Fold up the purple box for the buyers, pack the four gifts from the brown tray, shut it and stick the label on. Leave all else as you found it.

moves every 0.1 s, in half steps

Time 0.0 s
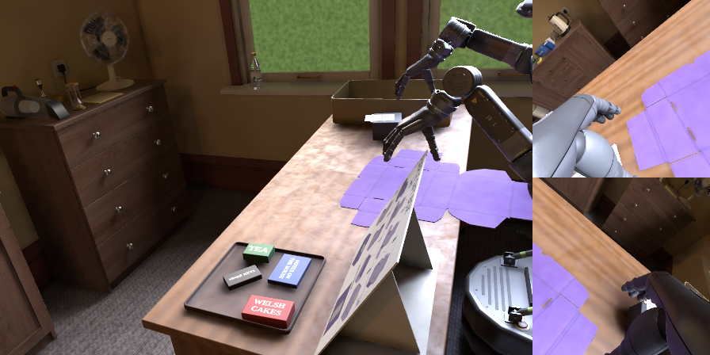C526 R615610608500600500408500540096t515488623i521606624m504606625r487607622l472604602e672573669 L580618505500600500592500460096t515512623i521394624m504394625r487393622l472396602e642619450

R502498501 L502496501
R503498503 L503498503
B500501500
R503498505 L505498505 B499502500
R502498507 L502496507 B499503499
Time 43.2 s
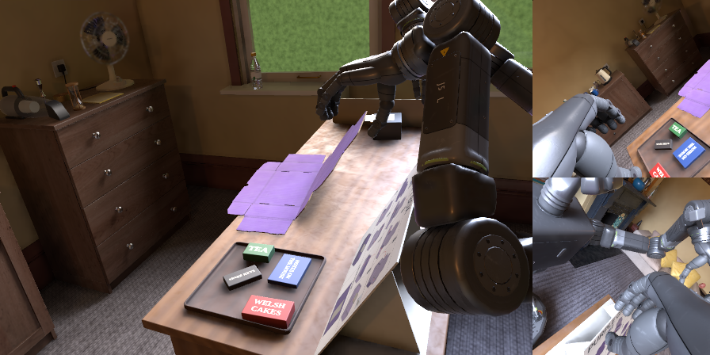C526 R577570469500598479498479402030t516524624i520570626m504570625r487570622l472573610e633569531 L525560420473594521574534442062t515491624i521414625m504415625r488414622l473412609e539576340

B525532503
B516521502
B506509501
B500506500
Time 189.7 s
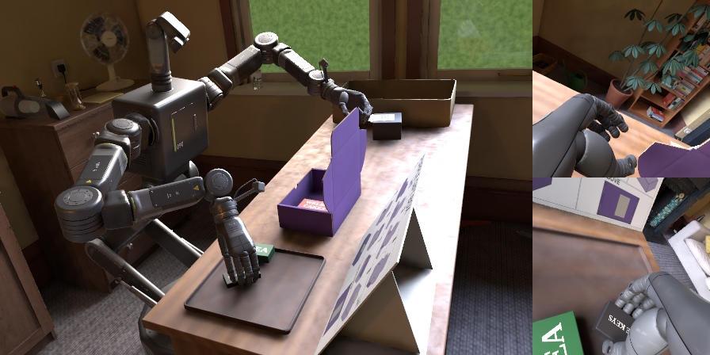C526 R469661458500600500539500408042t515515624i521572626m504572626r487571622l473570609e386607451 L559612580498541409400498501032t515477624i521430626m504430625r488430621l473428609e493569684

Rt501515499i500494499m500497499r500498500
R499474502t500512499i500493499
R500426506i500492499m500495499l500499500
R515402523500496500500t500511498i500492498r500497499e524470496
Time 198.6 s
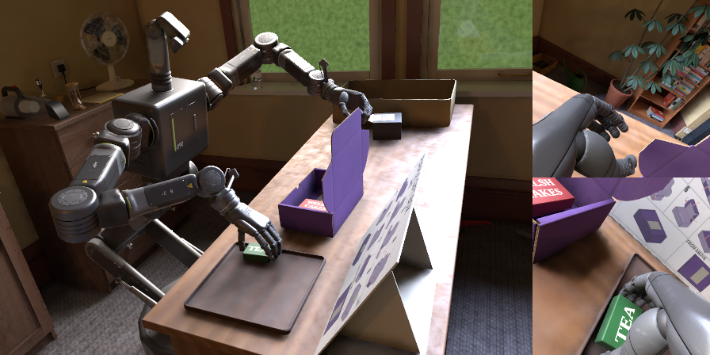C526 R476661480500600500594500465077t515499624i521592625m504592625r487592621l472595607e383606451 L559612580498541409400498501032t515477624i521430626m504430625r488430621l473428609e493569684

Rt500505500i500495500m500495500r500494500l500496502
Rt500504500i500494500m500495500r500494500l500491503
Rt500504500i500494500m500495500r500495500l501488502
Rt500499500i500494500m500495500r500495500l501492501
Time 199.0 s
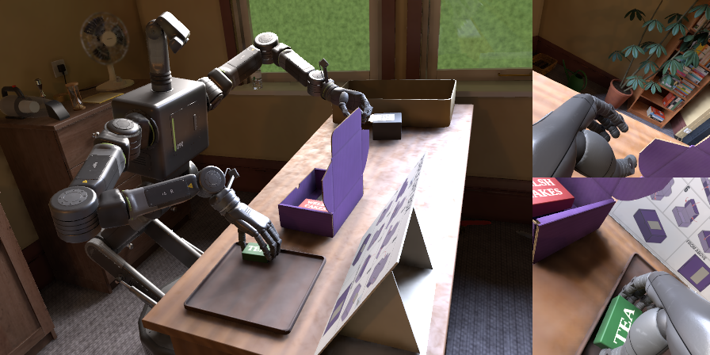C526 R476661480500600500594500465067t515503624i521586625m504587625r487585621l472587609e383606451 L559612580498541409400498501032t515477624i521430626m504430625r488430621l473428609e493569684

Ri500501500m500495500r501500500l500496500
Ri500501500m500495500r500501500l500495500
Rt500502500i500499500m500501500r500500501l500497500
Rt500507500i500496500m500499500r500499500
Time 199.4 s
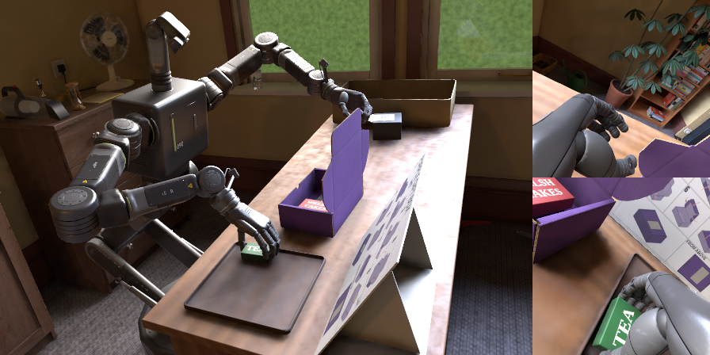C526 R476661480500600500594500465068t515501624i521585625m504583625r487585622l473580609e383606451 L559612580498541409400498501032t515477624i521430626m504430625r488430621l473428609e493569684

Rt500512501i500493500
Rt500513501i500493500m500496500r500499500
R499474502r500498500
R503432505t500512500i500493500m500495500
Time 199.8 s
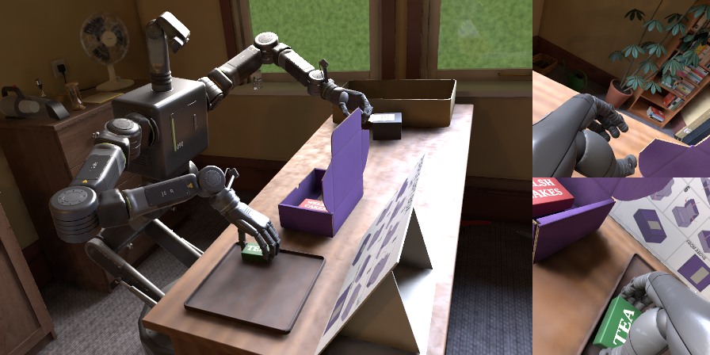C526 R476660480500600500594500465065t515504625i521584625m504584625r488584622l473580609e383606451 L559612580498541409400498501032t515477624i521430626m504430625r488430621l473428609e493569684

R514408518500502500500m500495499
R532422542500504500500e566484500
R552448566500506500500e602494505
R568466583500508500500e627500514
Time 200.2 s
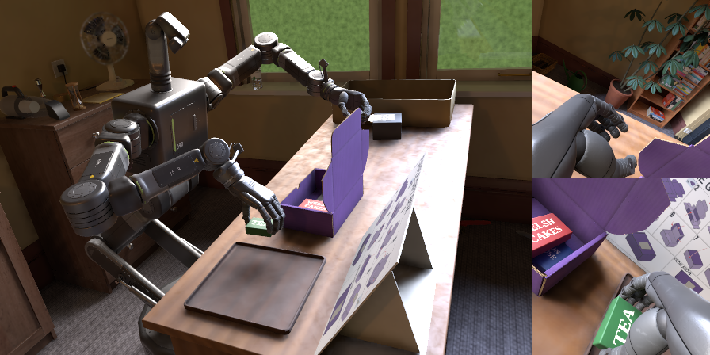C526 R482644488500600500593500463064t515503625i521583625m504583625r488584622l473580609e395603451 L559612580498541409400498501032t515477624i521430626m504430625r488430621l473428609e493569684

R573478589500508500500
R574480593498508499500
R574478593498508499500
R574480593500508500500e624492561
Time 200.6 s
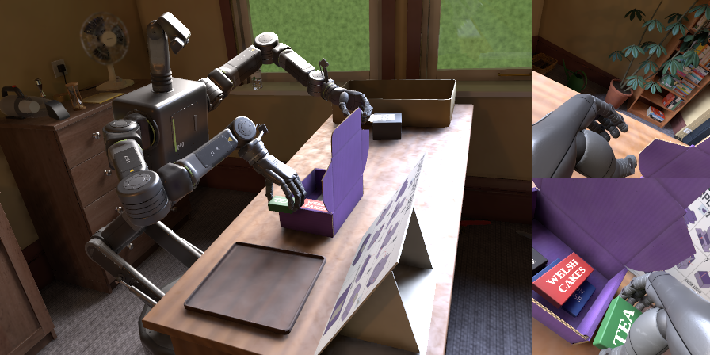C526 R498640506500600500590500457064t515503625i521583625m504583625r488584622l473580609e422604459 L559612580498541409400498501032t515477624i521430626m504430625r488430621l473428609e493569684

R573480590501508498500e612488568
R574480593501508498500e605486577
R575480591500506500500
R573482589500506500500
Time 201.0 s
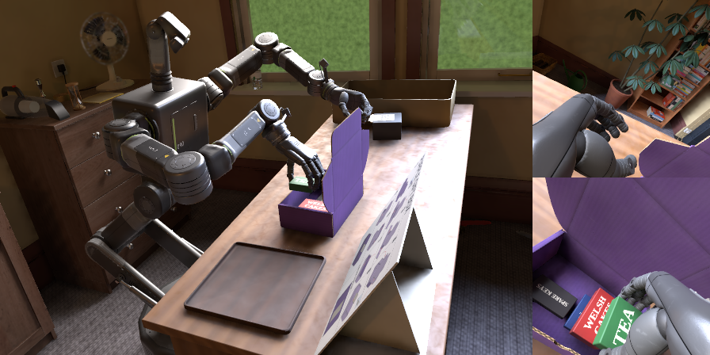C526 R514637525499600500588501452064t515503625i521583625m504583625r488584622l473580609e444601474 L559612580498541409400498501032t515477624i521430626m504430625r488430621l473428609e493569685

R573490589501506498500
R571502588
R556508569e550496576
R527506537
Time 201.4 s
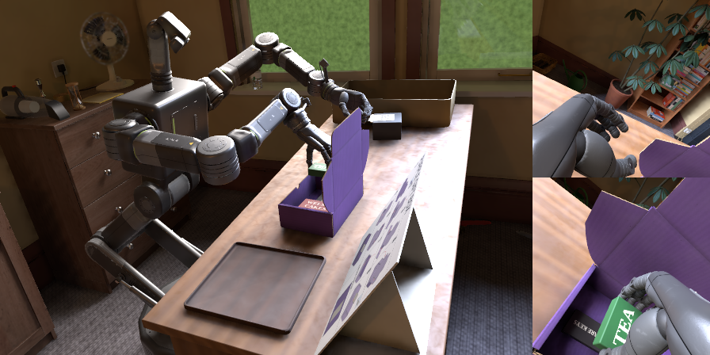C526 R528637543499600500587501450064t515503625i521583625m504583625r488584622l473580609e458600493 L559612580498541409400498501032t515477624i521430626m504430625r488430621l473428609e493569685

hold
R497496497501500498500
hold
R498498499
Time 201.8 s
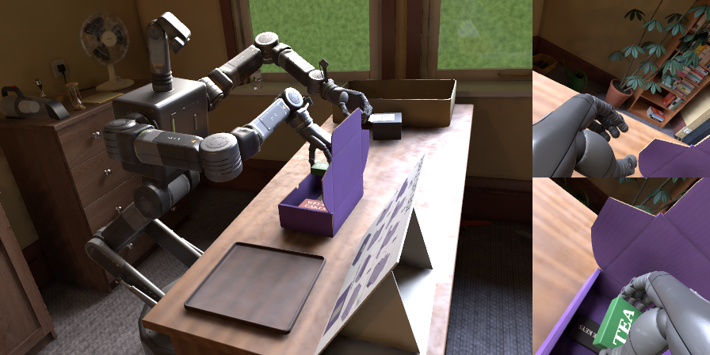C526 R529637544500600500587500450064t515503625i521583625m504583625r488584622l473580609e459600494 L559612580498541409400498501032t515477624i521430626m504430625r488430621l473428609e493569684

R501512498
R503534497
R504552495
R504558495
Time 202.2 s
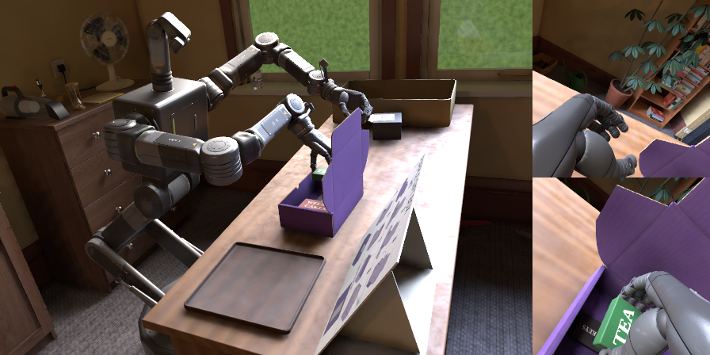C526 R530643543500600500587500450064t515503625i521583625m504583625r488584622l473580609e459603494 L559612580498541409400498501032t515477624i521430626m504430625r488430621l473428609e493569685

R501558496
R501556498e497526503
R498550499e499522504
R498536499e499516504
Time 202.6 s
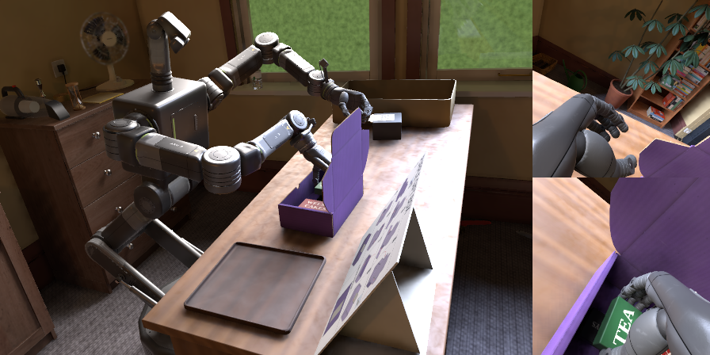C526 R531654543500600500587500450064t515503625i521583625m504583625r488584622l473580609e458609494 L559612580498541409400498501032t515477624i521430626m504430625r488430621l473428609e493569685

R496522499
hold
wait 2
R498500499t500506500i500497500m500498500r500499500
Rt500499500i500499500m500499500r500499500
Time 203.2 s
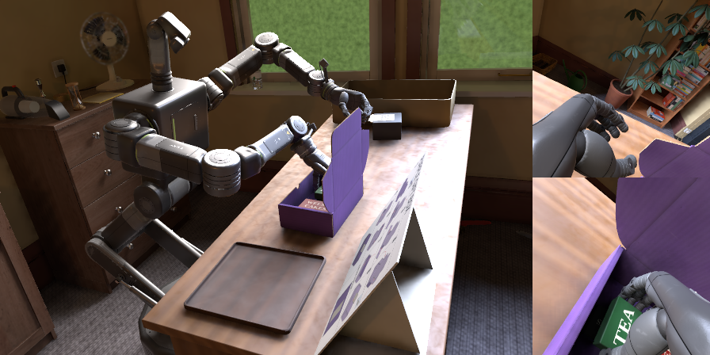C526 R531658543500600500587500450065t515503624i521583625m504583625r488583622l473580609e458610494 L559612580498541409400498501032t515477624i521430626m504430625r488430621l473428609e493569685

Ri500501500m500501500r500501500l500501500
Rt500499500i500502500m500502500r500502500l500502500
Rt500499500i500503500m500503500r500503500l500503500
Rt500498500i500503500m500503500r500504500l500504500
Rt500495500i500508500m500508500r500509500l501506500
Rt500497500l500512498
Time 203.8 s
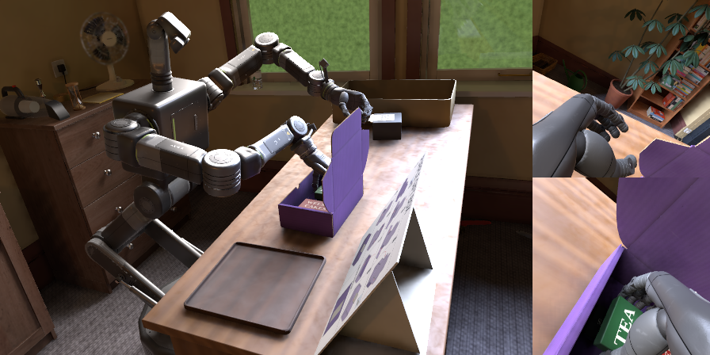C526 R531658543500600500587500450072t515500624i521587626m504587625r487587622l473584609e458611494 L559612580498541409400498501032t515477624i521430626m504430625r488430621l473428609e493569685

Rt500499500
Rt500503500m500502500
hold
hold
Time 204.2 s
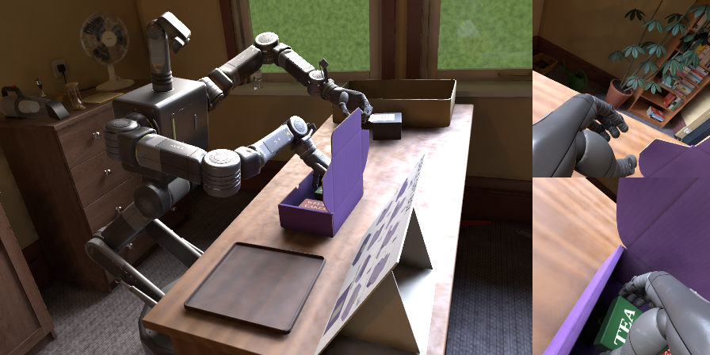C526 R531658543500600500587500450078t515500624i521593626m504593625r487594622l473595607e458611494 L559612580498541409400498501032t515477624i521430626m504430625r488430621l473428609e493569685

R498474499
R498432499
R497400497
R493394494e505444495
